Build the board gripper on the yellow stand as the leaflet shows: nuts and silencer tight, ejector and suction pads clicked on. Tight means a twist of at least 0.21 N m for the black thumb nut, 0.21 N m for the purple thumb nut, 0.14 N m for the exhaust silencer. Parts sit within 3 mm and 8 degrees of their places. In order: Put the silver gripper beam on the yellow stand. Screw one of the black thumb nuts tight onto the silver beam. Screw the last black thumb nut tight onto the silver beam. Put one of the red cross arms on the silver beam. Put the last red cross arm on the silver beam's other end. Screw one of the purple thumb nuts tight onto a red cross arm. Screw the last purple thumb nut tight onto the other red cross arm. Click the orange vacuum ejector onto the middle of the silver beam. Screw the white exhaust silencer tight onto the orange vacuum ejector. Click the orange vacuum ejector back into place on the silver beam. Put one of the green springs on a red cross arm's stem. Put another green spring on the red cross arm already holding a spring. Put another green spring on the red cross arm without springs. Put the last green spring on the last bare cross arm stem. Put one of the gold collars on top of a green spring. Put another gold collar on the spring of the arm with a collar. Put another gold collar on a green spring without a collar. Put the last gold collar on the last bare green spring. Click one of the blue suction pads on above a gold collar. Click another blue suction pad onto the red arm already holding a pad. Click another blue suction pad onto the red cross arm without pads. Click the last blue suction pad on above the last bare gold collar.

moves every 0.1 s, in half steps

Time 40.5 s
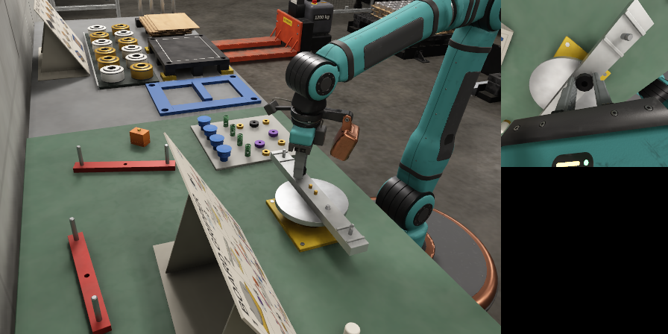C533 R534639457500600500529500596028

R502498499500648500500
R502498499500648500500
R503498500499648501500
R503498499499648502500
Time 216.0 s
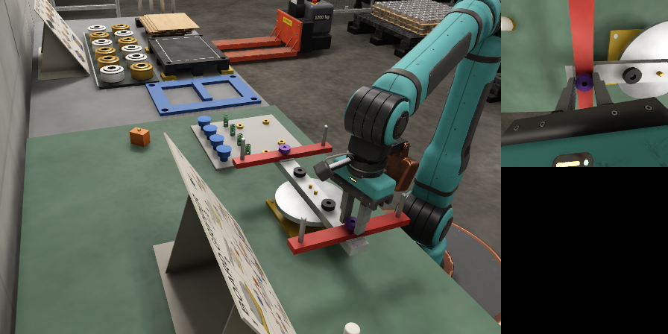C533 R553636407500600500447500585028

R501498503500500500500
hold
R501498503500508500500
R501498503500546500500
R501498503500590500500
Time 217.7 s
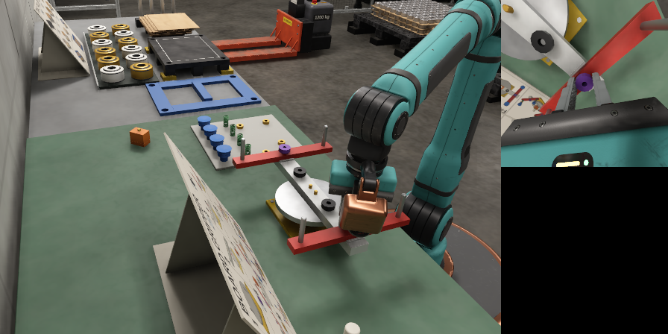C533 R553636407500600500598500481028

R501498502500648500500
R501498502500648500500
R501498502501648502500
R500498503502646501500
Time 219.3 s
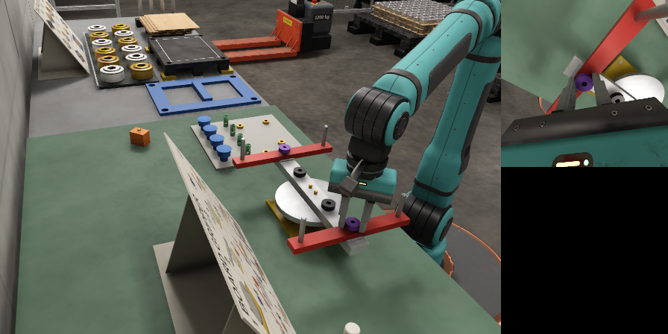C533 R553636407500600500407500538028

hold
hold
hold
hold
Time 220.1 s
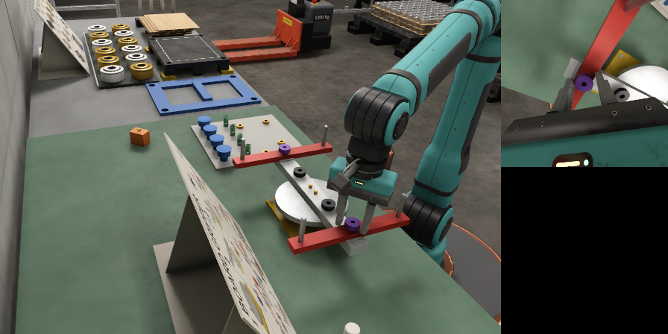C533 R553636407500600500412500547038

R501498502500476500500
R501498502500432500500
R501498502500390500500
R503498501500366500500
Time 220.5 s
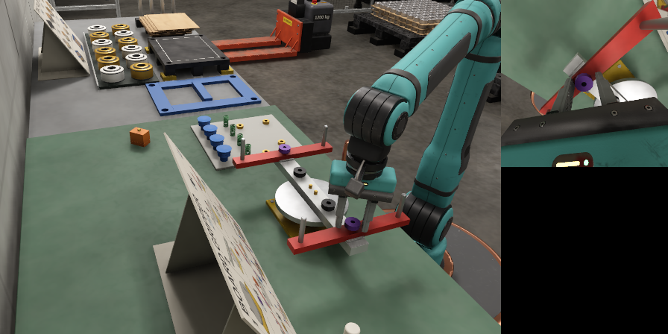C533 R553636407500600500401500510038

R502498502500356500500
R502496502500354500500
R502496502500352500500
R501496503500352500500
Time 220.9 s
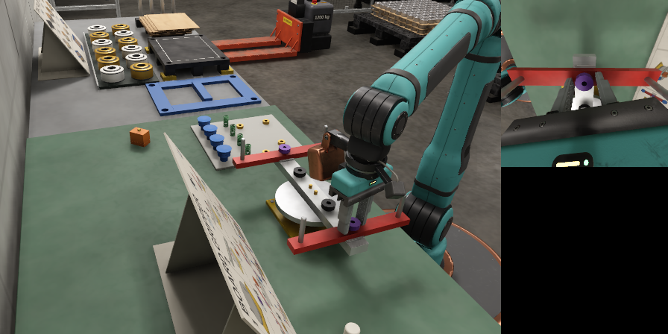C533 R553636407501600500424500435038

R502498501499352502500
R501498501499352501500
R501498502498352501500
R501498502500352500500
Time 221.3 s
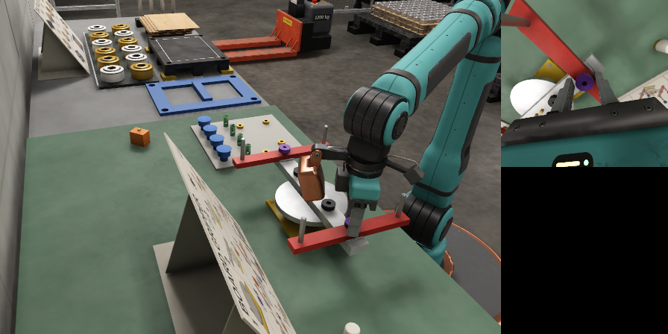C533 R553636407500600500496500400038

R502498502500352500500
R502498502500354500500
R502498501500354500500
R502498501499354502500
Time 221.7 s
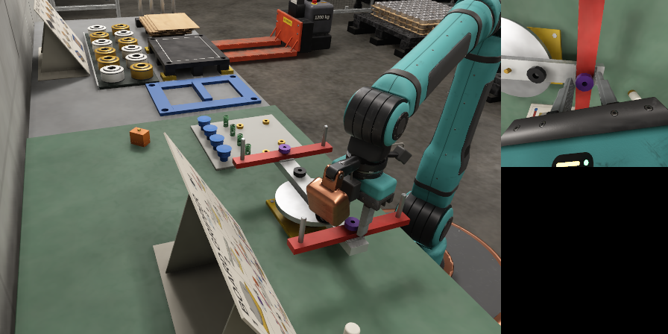C533 R553636407500600501570500429038

R502498501499352502500
R501498502500352500500
R501498502499352498500
R501498502499352498500
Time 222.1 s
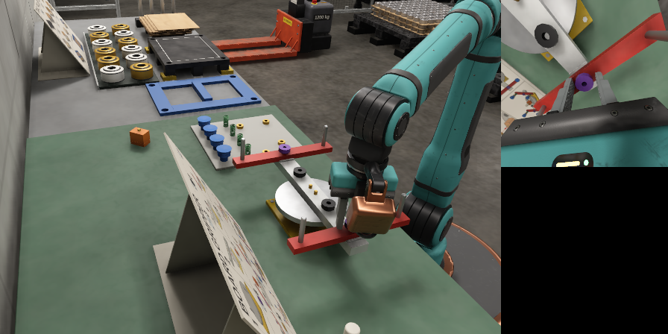C533 R553636407500600500600500504038

R500498502500352500500
R500496502500352500500
R501496503500352500500
R502498501500354500500
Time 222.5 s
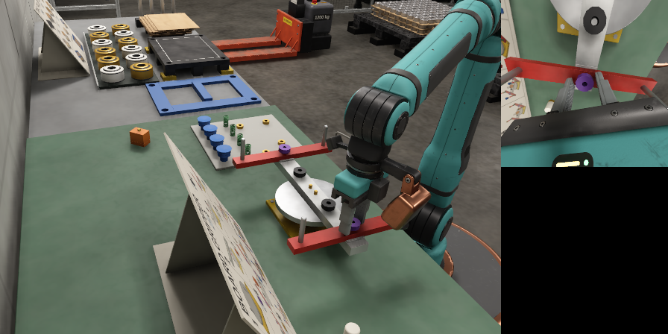C533 R553636407500600500565500576038

R501498501500354500500
R501498502500352500500
R501498502500352500500
R500498502500352500500
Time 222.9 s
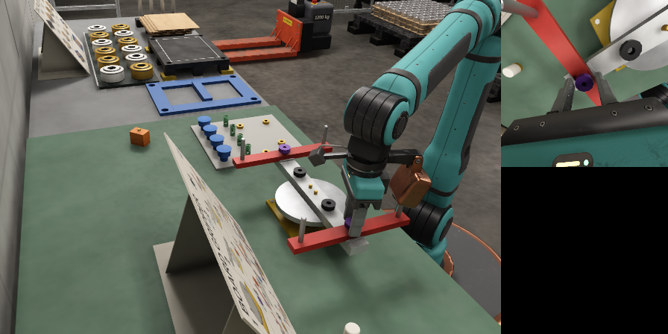C533 R553636408500600500489500599038

R502498500500378500500
R502498500502420500500
hold
hold
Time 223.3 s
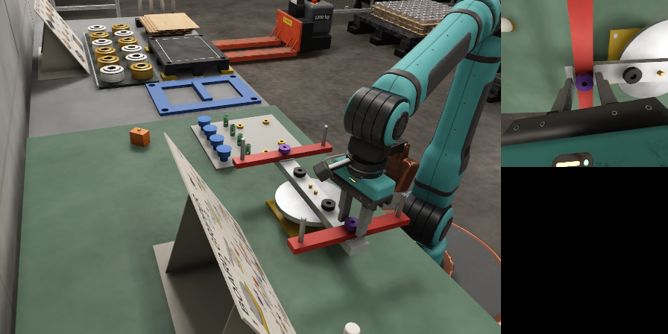C533 R553636407500600500447500585038

R501498503500498500482
hold
hold
hold
R501498503500524500500
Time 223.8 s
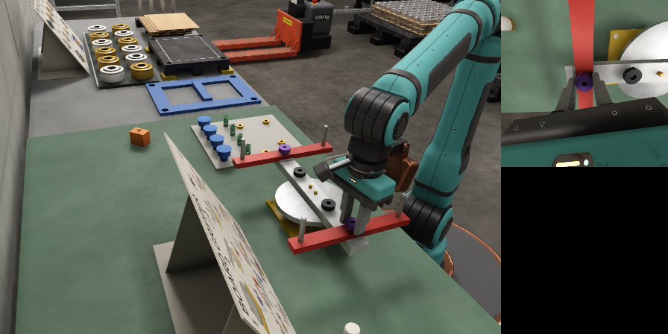C533 R553636407500600500447500585028

R502498501500568500500
R501498503500610500500
R501498503500634500500
R501498502500644500500
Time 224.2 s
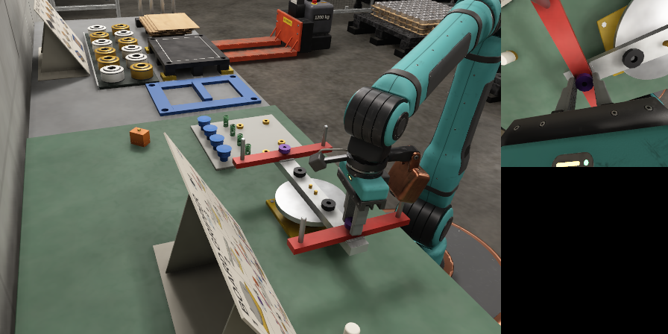C533 R553636407500600500492500600028

R502498502500646500500
R500498502500648500500
R501498502500648500500
R501498502500648500500
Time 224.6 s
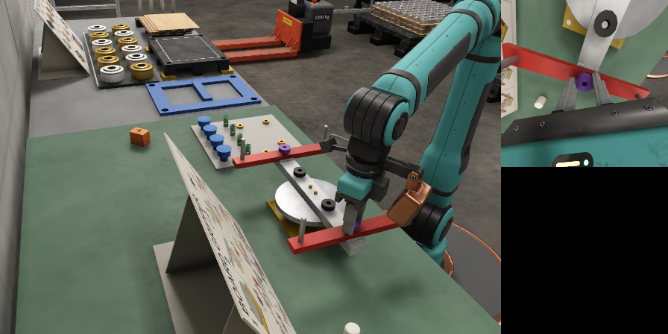C533 R553636407500600500567500574028

R501498501500648500500
R502498501500648500500
R501498503500646500500
R500498502500646500500
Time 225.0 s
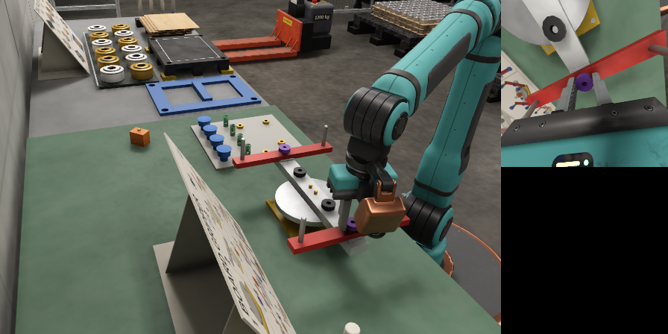C533 R553636407500600500600500501028

R500498502500648500500
R500498502500648500500
R501498502500648500500
R501498502500648500500
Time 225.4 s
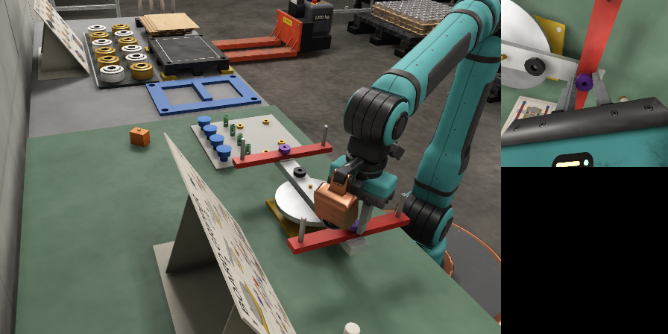C533 R553636407500600500569500428028

R501498501500648500500
R499498502500648500500
R499498502500648500500
R500498502500648500500
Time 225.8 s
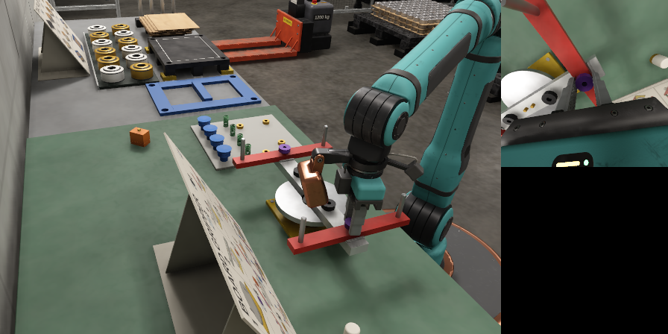C533 R553636407500600500494500400028

R500498502500648500500
R501498502500646500500
R501498502500646500500
R500498503500648500500
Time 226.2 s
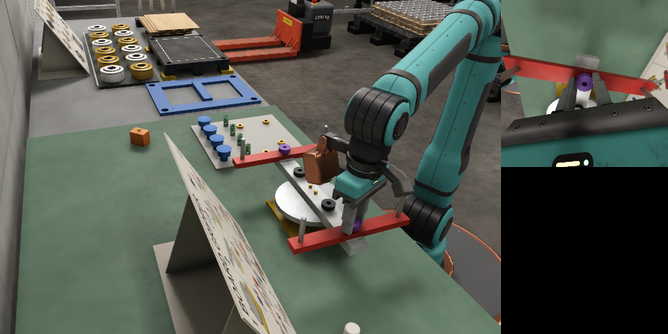C533 R553636407500600500423500436028

R500498503501648498500
R501498503501648498500
R501498502501648498500
R500498502500624500500
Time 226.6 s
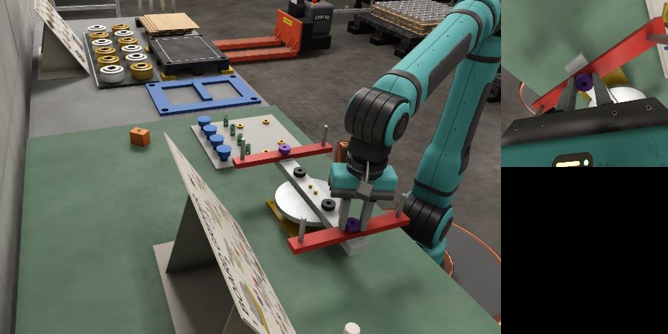C533 R553636407500600500401500514028

R500498502500580500500
hold
hold
hold
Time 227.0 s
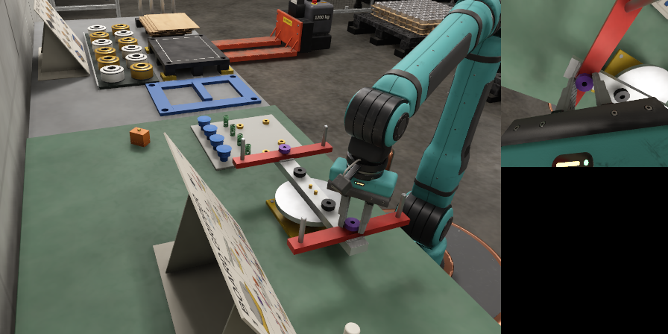C533 R553636407500600500411500546028

hold
R501498502500500500510
hold
hold
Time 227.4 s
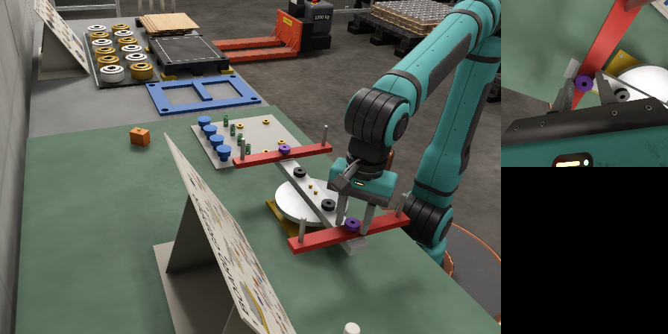C533 R553636407500600500412500547038

hold
R501498502500492500500
R501498502500454500500
R501498502500410500500
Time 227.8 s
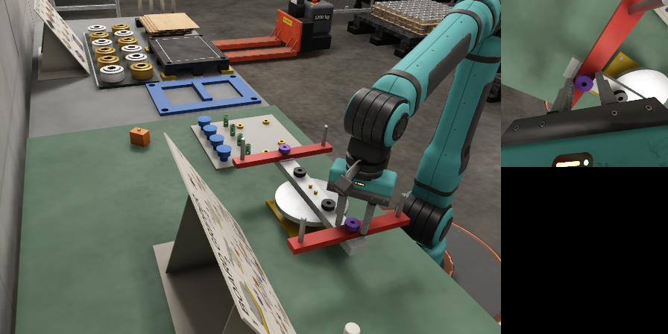C533 R553636407500600500407500535038

R501498502500376500500
R502498501500360500500
R502498502500354500500
R502496502500352500500
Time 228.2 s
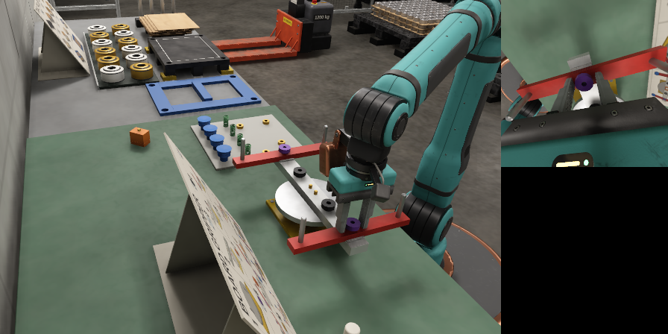C533 R553636407500600500408500461038

R501496503500352500500
R502498501500352500500
R502498501500354500500
R501498502500354500500
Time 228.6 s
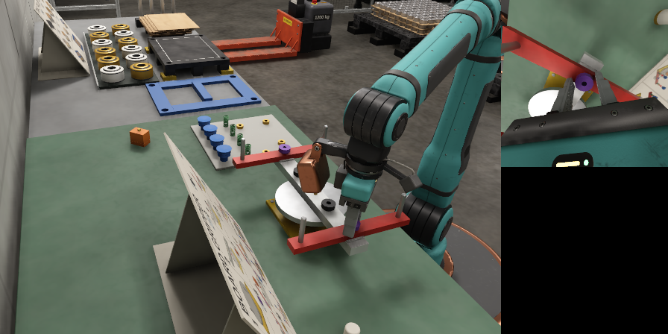C533 R553636407500600500457501410038

R501498502498352501500
R502498501498352500500
R502498502498352500500
R502498502500352500500
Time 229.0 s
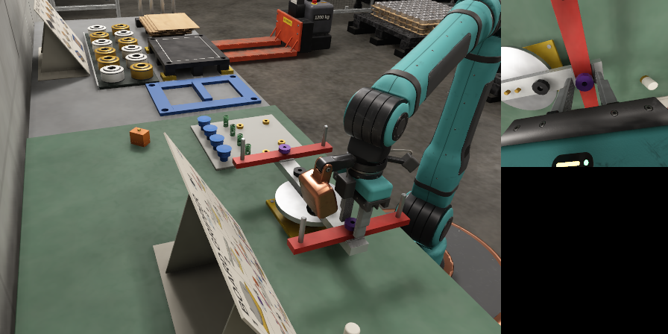C533 R553636407500600500537500407038

R501498503500352500500
R502498501500352500500
R501496501500354500500
R501496502500354500500
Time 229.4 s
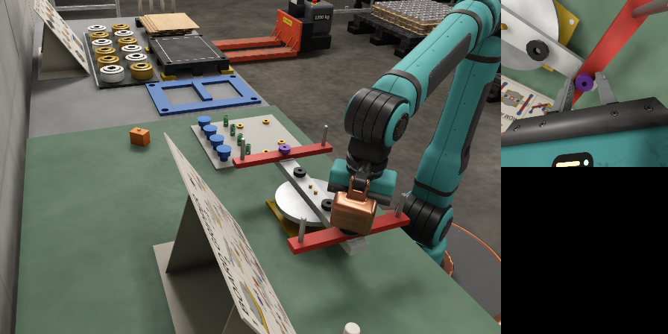C533 R553636407500600500596500473038

R501498502500354500500
R500498502500352500500
R500498502500352500500
R501498502500352498500
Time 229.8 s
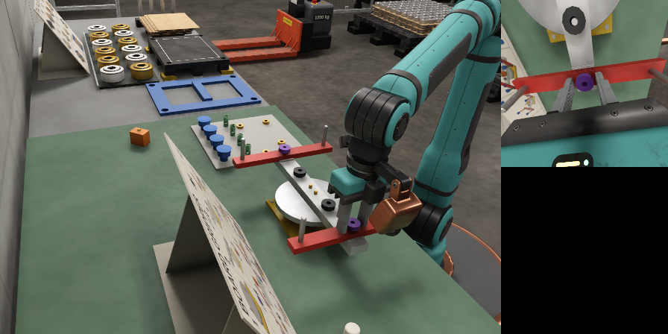C533 R553636408499600500585500552038

R502498501501352498500
R502498501500352500500
R501498502500352500500
R501498502500354500500
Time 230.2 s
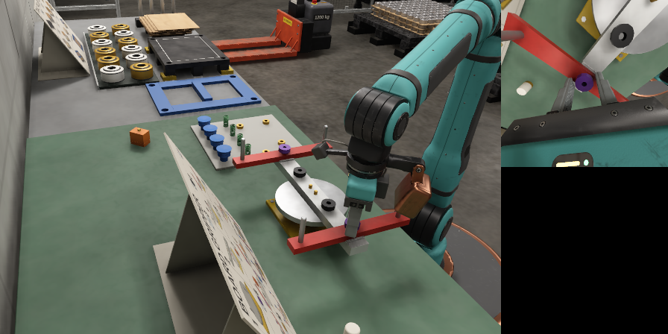C533 R553636408500600500519500598038

R501498502500354500500
R500498500500360500500
R502498500500398500500
R502498501500442500500
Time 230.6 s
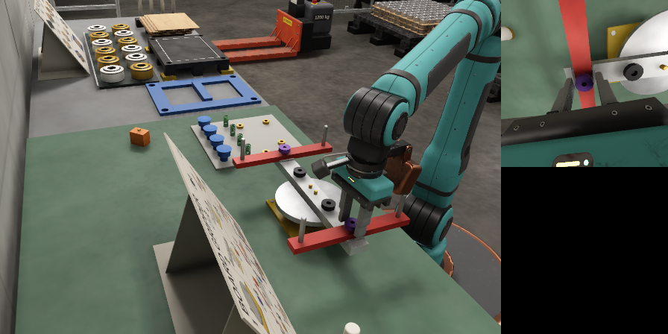C533 R553636407500600500452500588038

hold
R502498501500492500482
hold
hold
hold
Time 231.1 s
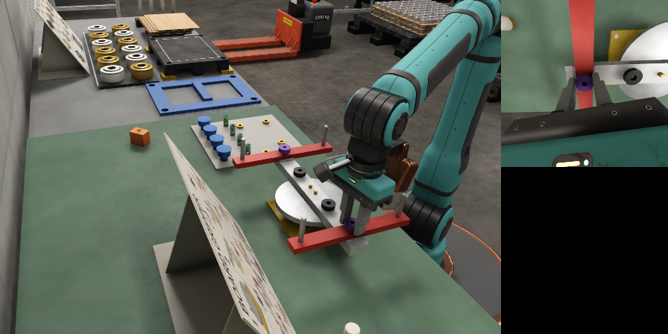C533 R553636407500600500446500584028

R501498503500508500500
R501498503500546500500
R501498503500590500500
R501498503500624500500
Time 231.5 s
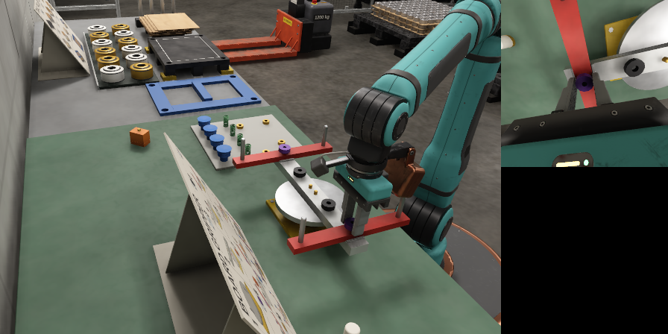C533 R553636407500600500472500596028

R501498503500640500500
R502498502500646500500
R502498502500646500500
R500498502500646500500
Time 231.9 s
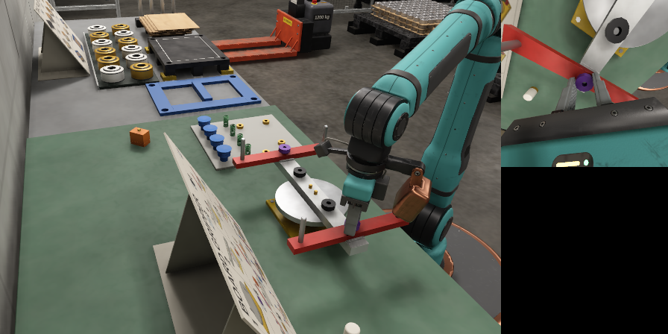C533 R553636407500600500550500587028

R501498502500646500500
R501498502500648500500
R501498501500648500500
R502498501500648500500
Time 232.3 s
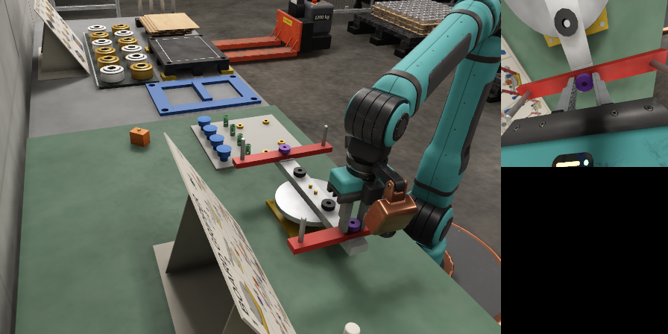C533 R553636407500600500597500522028

R501498503500646500500
R500498502500646500500
R500498502500646500500
R501498502498648501500
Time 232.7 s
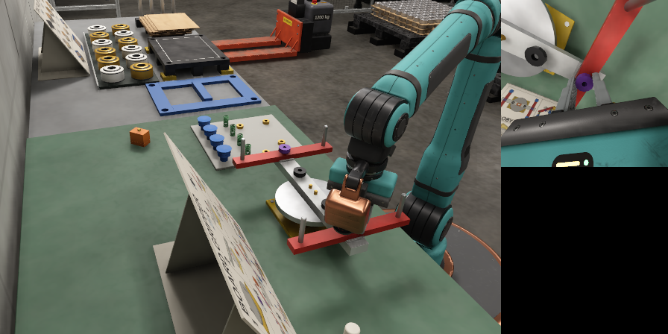C533 R553637407500600500583500444028

R501498502498648501500
R501498502500648500500
R502498501500646500500
R499498502500646500500
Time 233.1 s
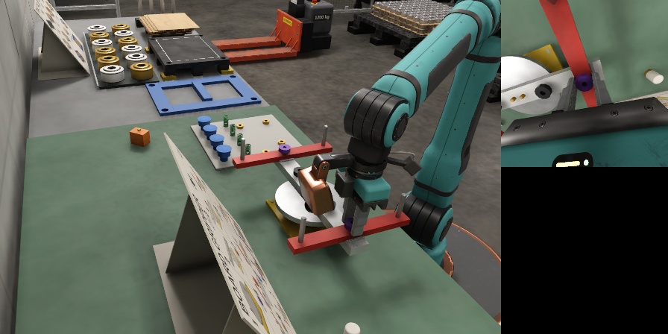C533 R553637407500600500516500401028

R499498502500646500500
R500498502500648500500
R500498502500648500500
R501498502500648500500
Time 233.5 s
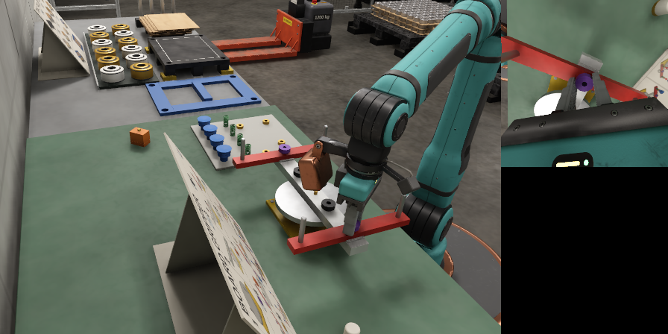C533 R553637407500600500439500421028

R501498502500648500500
R501498501500648500500
R502498501500642500500
R502498501500604500500
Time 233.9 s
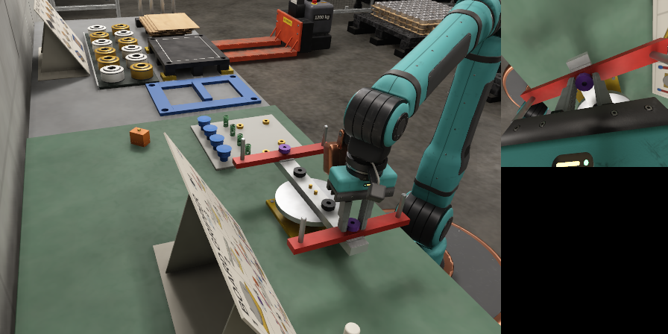C533 R553637407500600500401500488029

hold
R500498502500526500500
hold
hold
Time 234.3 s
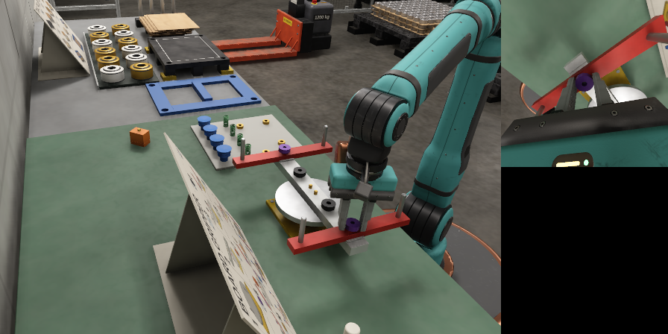C533 R553637407500600500400500504029

hold
hold
R500498502500502500513
hold
hold
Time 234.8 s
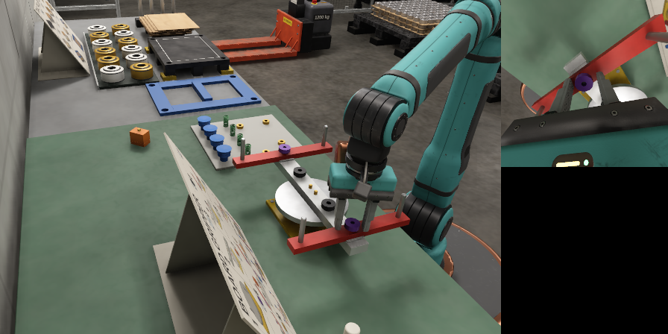C533 R553637408500600500400500505042

R502498502500500500500
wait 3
R502484500
R500466502
R492436508500498500500
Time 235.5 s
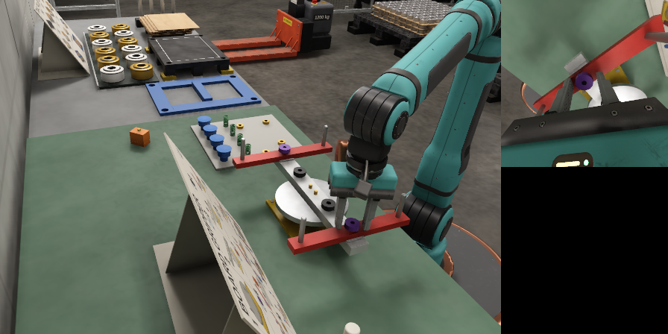C533 R553635407500600500400500505042

R481412521500494500500
R456410544500488500500
R432420565500480500500
R412448584500476500500
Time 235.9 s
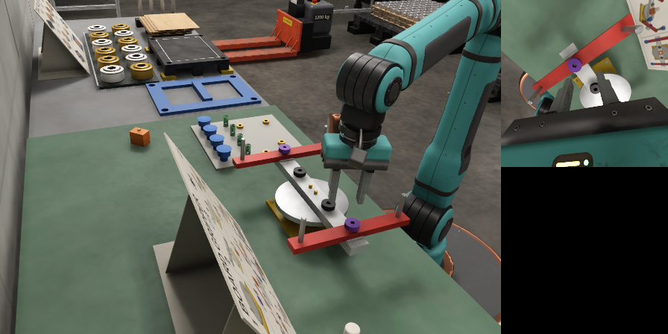C533 R548622413500600500400500499042

R399472595500472500500
R393488601500472502500
R391496603502470502500
R392498604502470502500
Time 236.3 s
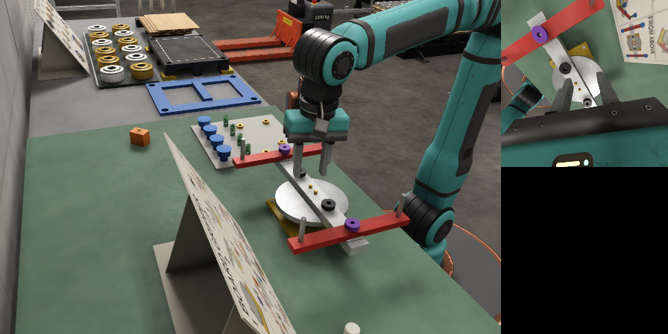C533 R533619426501600499401501486042

R392500604502470502500
R392500604502470502500
R391500604502470500503
R391500605502470501500
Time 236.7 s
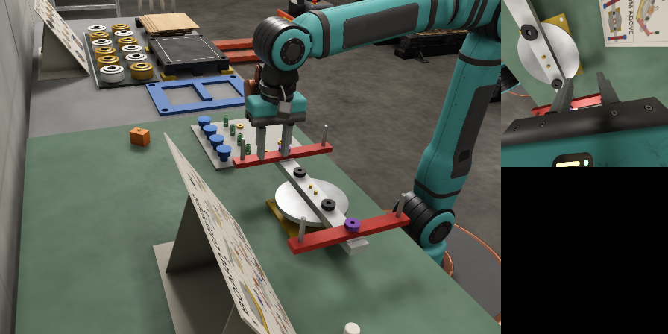C533 R514618444500600499405500468045

R390500604502470501500
R391500603501470503500
R390498605501470503500
R392498605501470503500
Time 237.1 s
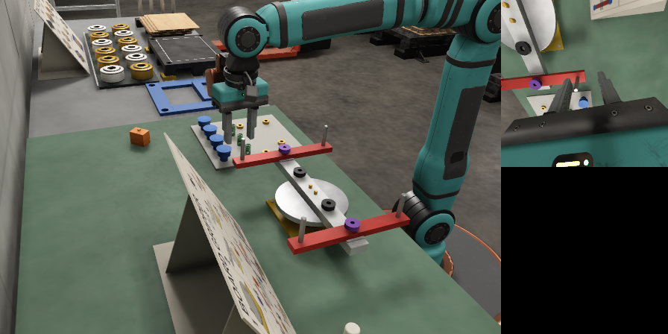C533 R496618460500600499412500452045

R391500604502470501500
R391500603502470501500
R391500603502470501500
R392500602502470501500
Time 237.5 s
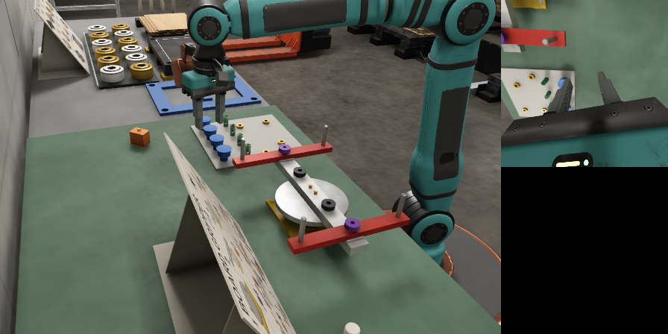C533 R478618476500600500421500438045

R391500603502470501500
R392500602502470501500
R393500603501470501500
R393500602501470501500
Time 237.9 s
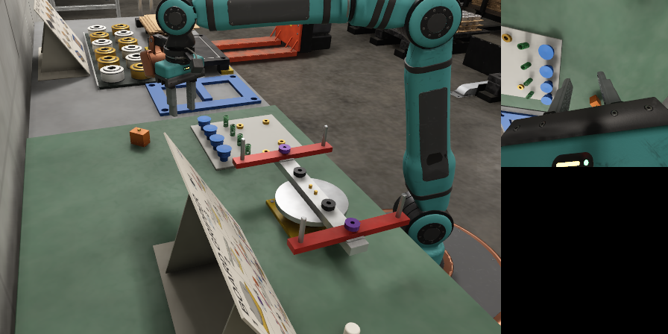C533 R461619493500600500433500426045

R393498602500470500500
R391498601500470500500
R392500600501472502500
R397512596501472502500
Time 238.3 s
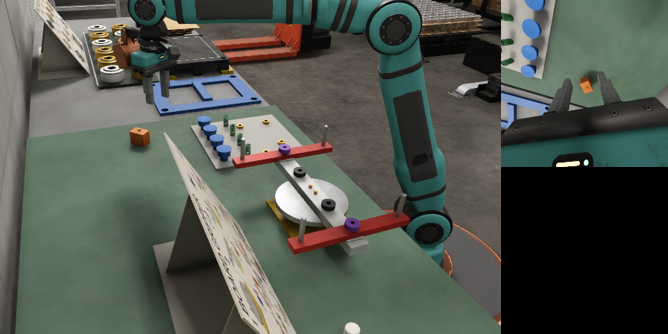C533 R443619509501600500446500416045

R403530590501474502500
R422558576501478502500
R440584557501482502500
R464600536
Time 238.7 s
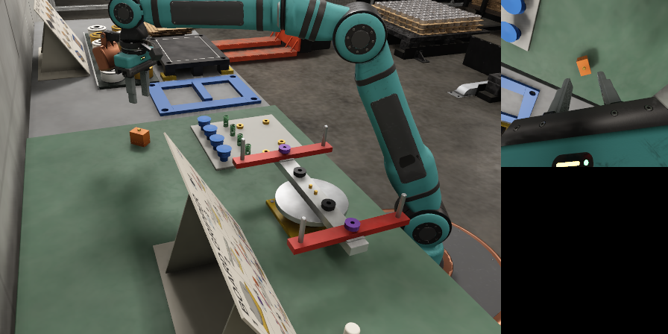C533 R430625521500600500457500410045

R482604519
R494590507500498500500
R499566503
R502536499
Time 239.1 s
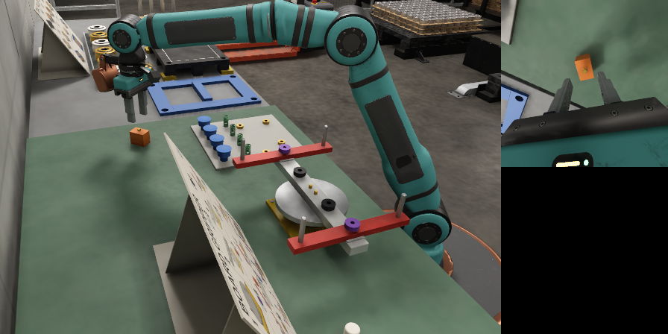C533 R426642525500600500460500408045

hold
hold
R502498499
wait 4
R503494497
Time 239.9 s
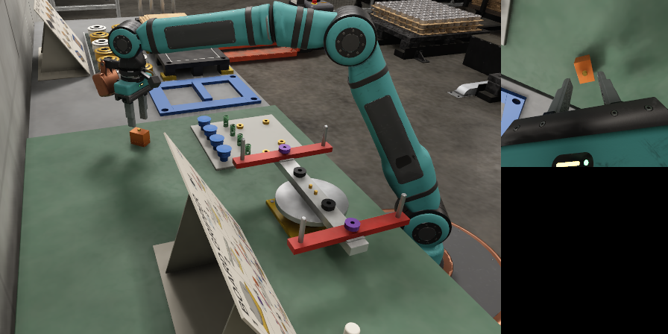C533 R426644525500600500460500408045

hold
hold
R504496498
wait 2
R504504498
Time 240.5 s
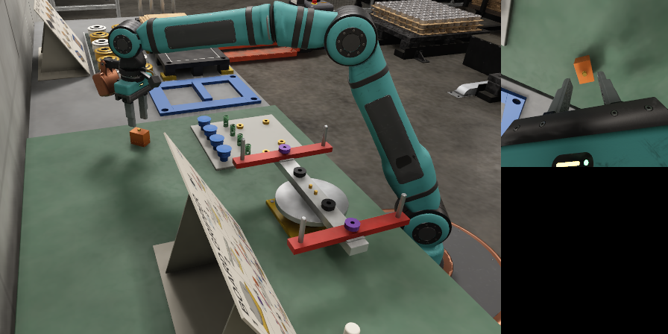C533 R427644524500600500460500408045

R504512498
R504528498
R502542499
R502554499
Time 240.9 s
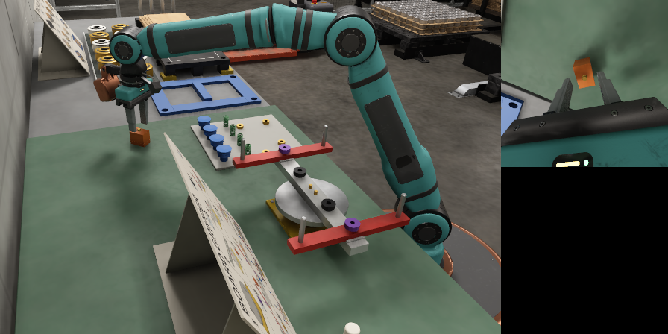C533 R427648524500600500460500408045

R502556499
R502546499
R504534498
hold
